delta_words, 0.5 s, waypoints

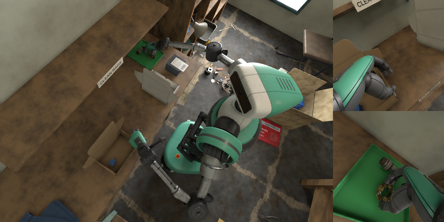R 17 1141 925, -2 100 0, -79 -1 61, 49, tips 15 11 124, 24 71 126, 7 79 125, -9 40 59, -21 40 54. L -17 1004 245, 10 95 30, 68 15 -71, 32, tips 15 -23 124, 23 -70 126, 6 -70 125, -10 -40 66, -21 -39 59. Base. Camera 1965, 12 92 37, 99 -13 0

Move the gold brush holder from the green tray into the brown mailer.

R right 3 up 35 near 1 close 15t501518498i499489498m500493498r499502498l500501498 L right 0t500500500i500500500m500500500r500500499l500500500 B500500500
